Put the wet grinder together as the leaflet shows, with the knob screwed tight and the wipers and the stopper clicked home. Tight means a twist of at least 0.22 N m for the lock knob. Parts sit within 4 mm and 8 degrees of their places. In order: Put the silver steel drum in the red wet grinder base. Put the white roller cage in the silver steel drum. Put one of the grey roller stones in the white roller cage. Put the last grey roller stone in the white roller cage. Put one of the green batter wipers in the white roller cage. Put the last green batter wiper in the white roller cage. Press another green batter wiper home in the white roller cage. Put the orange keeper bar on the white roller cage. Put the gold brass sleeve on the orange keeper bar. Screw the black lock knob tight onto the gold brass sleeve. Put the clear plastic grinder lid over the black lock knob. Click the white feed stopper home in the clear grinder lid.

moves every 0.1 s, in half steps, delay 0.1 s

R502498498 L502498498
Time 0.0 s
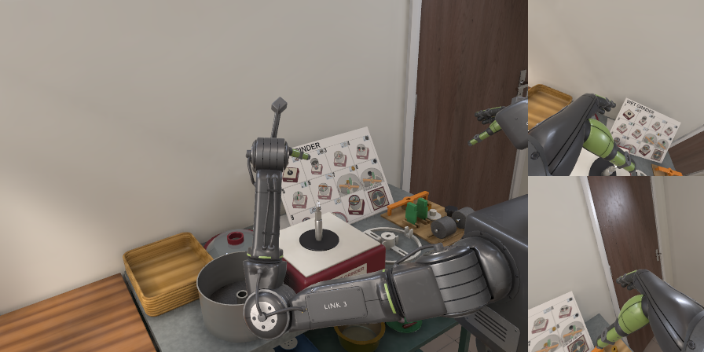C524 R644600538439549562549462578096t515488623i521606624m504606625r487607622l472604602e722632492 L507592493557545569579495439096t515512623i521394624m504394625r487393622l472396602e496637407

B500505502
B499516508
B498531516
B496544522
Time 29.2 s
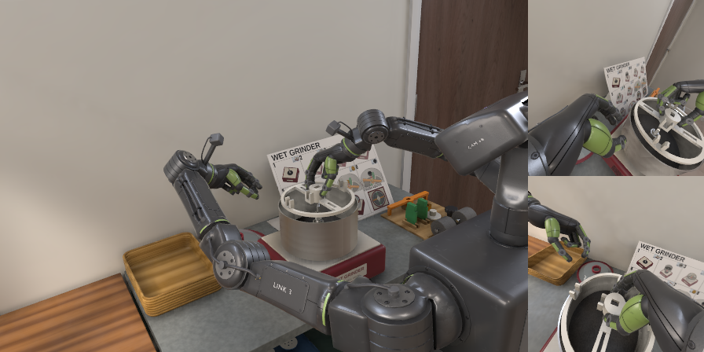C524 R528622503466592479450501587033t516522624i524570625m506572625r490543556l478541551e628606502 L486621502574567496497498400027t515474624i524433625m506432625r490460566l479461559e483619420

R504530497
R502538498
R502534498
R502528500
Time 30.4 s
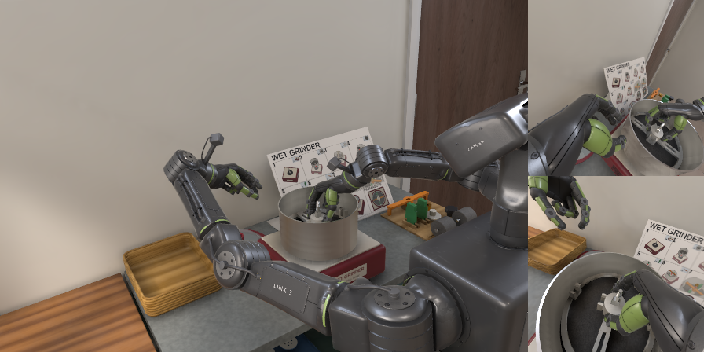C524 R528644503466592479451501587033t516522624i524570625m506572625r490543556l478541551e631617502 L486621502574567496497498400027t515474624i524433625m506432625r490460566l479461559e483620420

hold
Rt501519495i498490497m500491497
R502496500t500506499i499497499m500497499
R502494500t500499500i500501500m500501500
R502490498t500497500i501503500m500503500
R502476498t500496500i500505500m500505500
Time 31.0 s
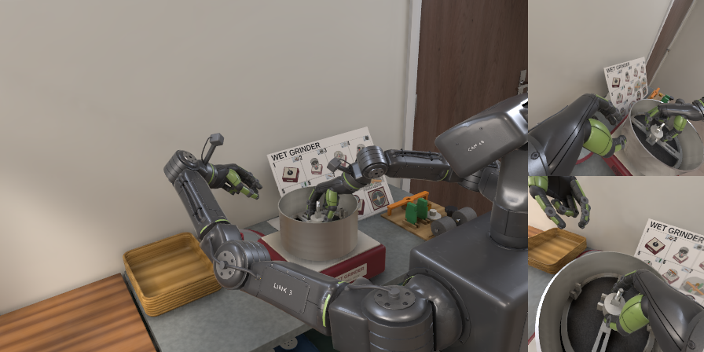C524 R528644503466592479451501587036t515520624i523571625m506572625r490543556l478541551e631618502 L486621502574567496497498400027t515474624i524433625m506432625r490460566l479461559e483620420

R504458499t500484500i500517500m500517500r500498503l500500503
R512440502t500486500i500515500m500514500r500497504l500499503
R523430505502500498500t500491500i500509500m500508500r500498506l501498506
R545436513503500493500i500502500
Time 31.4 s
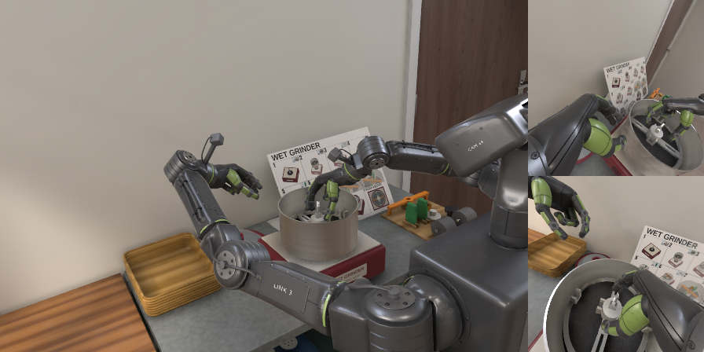C524 R529636503465592479450501587063t515508625i524586625m506587625r490541559l478541553e631614502 L486621502574567496497498400027t515474624i524433625m506432625r490460566l479461559e483620420

R568448520505500491500l500500503
R585466527506500489500r500500502l500500502e561476499
R594484530506500487500r500500502e568480496
R598498529508498485500r500500502
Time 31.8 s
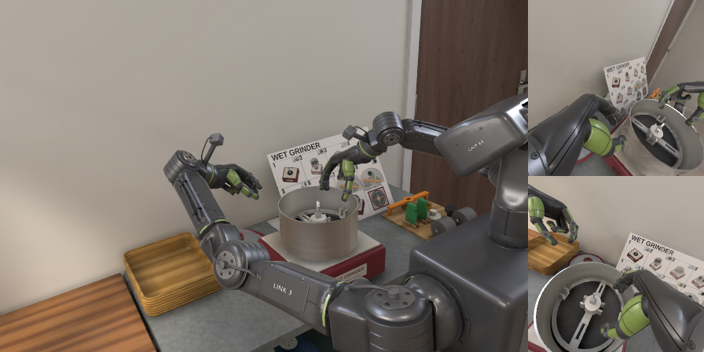C524 R542625508471594483451501587067t515505625i524588625m506588625r490540563l478540558e640607502 L486621502574567496497498400027t515474624i524433625m506432625r490460566l479461559e483619420

R598506529507498483500r500500502l501500501
R596512530507500483500
R596518530507500483500
R593522528508500485500
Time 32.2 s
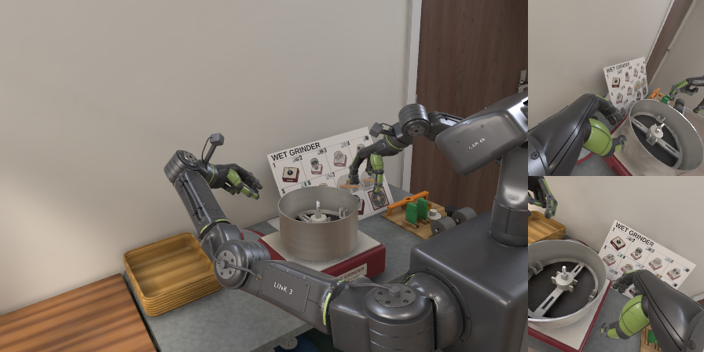C524 R564626515483598488451502587067t515505625i524588625m506588625r490540566l479539559e656607500 L486621502574567496497498400027t515474624i524433625m506432625r490460566l479461559e483619420

R591526528508500485500
R591532528507498483500
R591534528507498483500
R589538527507500483500
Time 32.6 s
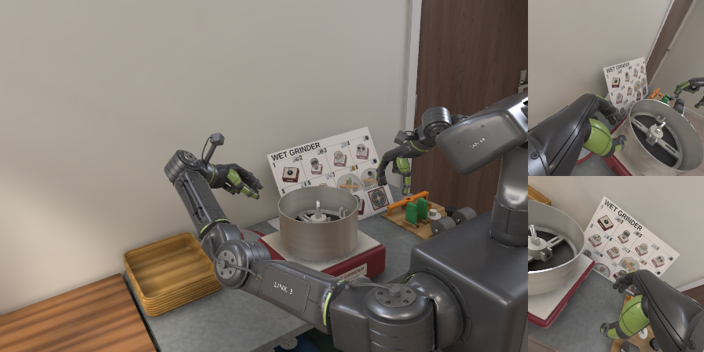C524 R585633521495600493450503587067t515505625i524588625m506588625r490540566l479539559e672610494 L486621502574567496497498400027t515474624i524433625m506432625r490460566l479461559e483619420

R587542525508500485500e559508463
R585544525510500484500e557506461
R583548526510500484500
R579554524508500485500
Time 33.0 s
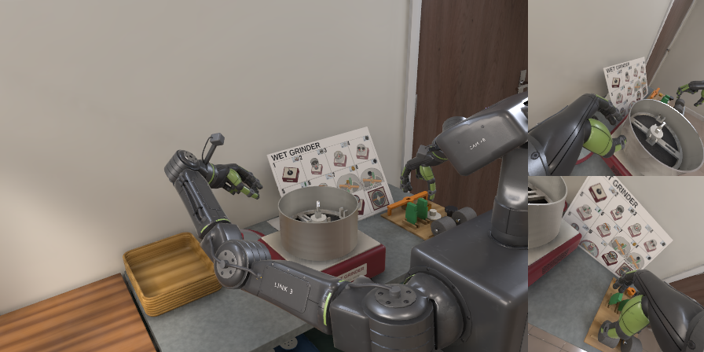C524 R605642527507600499451504587067t515505625i524588625m506588625r490540566l479539559e685612486 L487621502574567496497498400027t515474624i524433625m506432625r490460566l479461559e483619420

R574558523506500487500
R561558517503498491500
R547554513501500496500
R528544508
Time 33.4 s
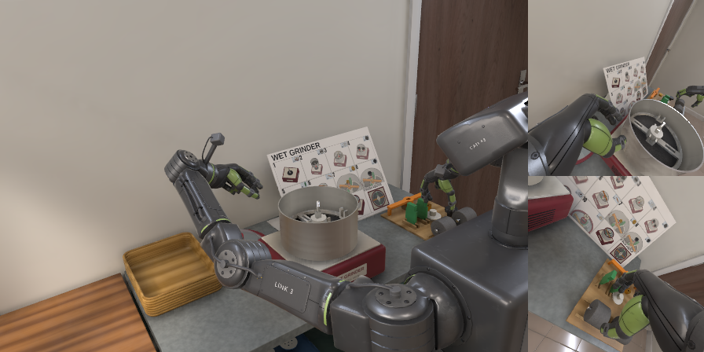C524 R622655533516599503450505587067t515505625i524588625m506588625r490540566l479539559e695614477 L487621502574567496497498400027t515474624i524433625m506432625r490460566l479461559e483619420

R512532502502500500500
R504518499
R502510498
hold
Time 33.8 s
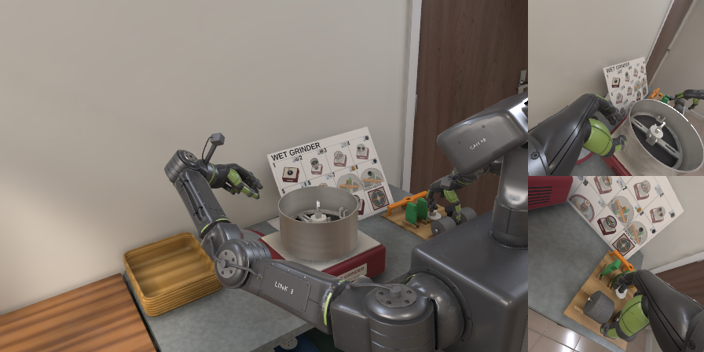C524 R626663534517598504450505587067t515505625i524588625m506588625r490540566l479539559e697615475 L487621502574567496497498400027t515474624i524433625m506432625r490460566l479461559e483619420

hold
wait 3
R495496497
hold
hold
